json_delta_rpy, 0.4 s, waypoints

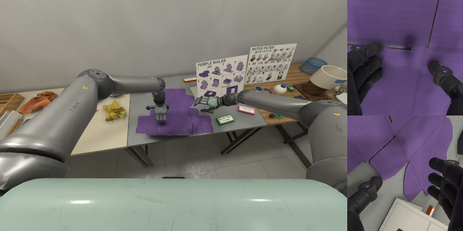R 650 -190 888, 28 68 -67, 27 62 74, 66, tips 0 -42 145, 23 41 147, 0 41 147, -23 41 147. L 590 83 840, -1 -1 -100, 100 2 -1, 66, tips 0 43 145, 23 -41 146, 0 -41 147, -23 -41 147. Base. Head 0 56. Camera 122 -2 1552, 56 0 -83, 0 -100 0

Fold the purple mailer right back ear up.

{"right": {"position": {"x": 1.3, "y": 3.5, "z": -9.4}, "rotation": {"roll": -0.2, "pitch": -0.1, "yaw": -0.1}, "thumb": {"thumb_x": 0.0, "thumb_y": -0.5, "thumb_z": 0.0}, "index": {"index_x": 0.0, "index_y": 0.5, "index_z": -0.2}, "middle": {"middle_x": 0.0, "middle_y": 0.5, "middle_z": -0.2}, "ring": {"ring_x": 0.0, "ring_y": 0.5, "ring_z": -0.2}}, "left": {"position": {"x": -0.9, "y": 0.8, "z": -16.0}, "rotation": {"roll": -0.2, "pitch": 0.1, "yaw": -0.9}, "grip": 0.57, "thumb": {"thumb_x": 0.0, "thumb_y": 5.8, "thumb_z": 0.3}, "index": {"index_x": 0.0, "index_y": 2.4, "index_z": 1.2}, "middle": {"middle_x": 0.0, "middle_y": 0.0, "middle_z": 0.1}, "ring": {"ring_x": 0.0, "ring_y": 0.7, "ring_z": 0.0}}, "base": {"forward": 0.0, "left": 0.1, "turn_left": 0.0}}
